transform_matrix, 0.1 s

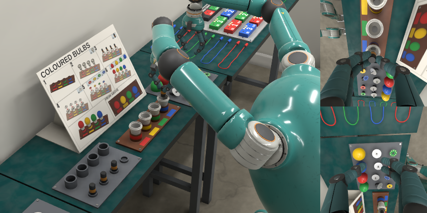R 557 -417 113, 1 0 -100, -100 1 -1, 34, tips 0 -26 145, 12 25 147, -12 25 147. L 535 -118 106, -2 -1 -100, 100 -2 -2, 9, tips 0 13 146, 12 -14 146, -12 -13 148. Base. Camera -173 1337 1143, 36 -74 -57, -89 -45 2
right matrix: -0.011 -1.000 0.012 0.557 -1.000 0.011 0.003 -0.417 -0.004 -0.012 -1.000 0.113; gripper: 0.034; thumb: 0.000 -0.026 0.145; index: 0.012 0.025 0.147; middle: -0.012 0.025 0.147
left matrix: 0.016 1.000 -0.023 0.535 1.000 -0.016 -0.007 -0.118 -0.008 -0.023 -1.000 0.106; gripper: 0.009; thumb: 0.000 0.013 0.146; index: 0.012 -0.014 0.146; middle: -0.012 -0.013 0.148
base: 0.000 0.000 0.000

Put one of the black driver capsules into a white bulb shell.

right matrix: -0.011 -1.000 0.012 0.557 -1.000 0.011 0.003 -0.416 -0.003 -0.012 -1.000 0.113
left matrix: 0.016 0.999 -0.035 0.536 0.999 -0.017 -0.029 -0.117 -0.029 -0.034 -0.999 0.094; gripper: 0.000; thumb: 0.000 0.004 0.143; index: 0.012 -0.008 0.144; middle: -0.012 -0.005 0.144
